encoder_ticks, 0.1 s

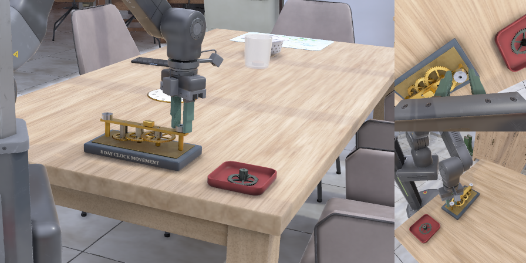R joints 56 43 90 0 47 -166, 276 -441 849, 0 0 -100, -94 -35 0, 33. Torso joints 426. Base. Camera -1093 -39 1301, 90 -29 -31, -29 -95 4
2687,2542,3067,2046,2585,154,33,426,0,0,2048

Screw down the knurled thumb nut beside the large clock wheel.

2687,2542,3068,2046,2583,155,20,426,0,0,2048
